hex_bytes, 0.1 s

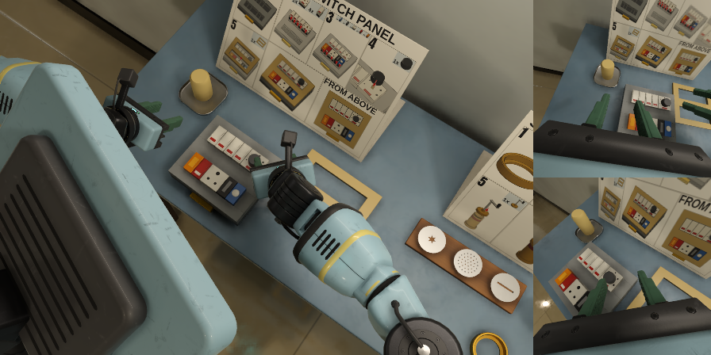R 8 960 383, -16 74 65, 97 0 24, 54. L -201 888 449, 40 75 53, 80 -1 -60, 43. Base. Camera 1082, -1 94 34, 100 1 0

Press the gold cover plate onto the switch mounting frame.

7A38757B886781878E82C8008008008008008009BC800800800
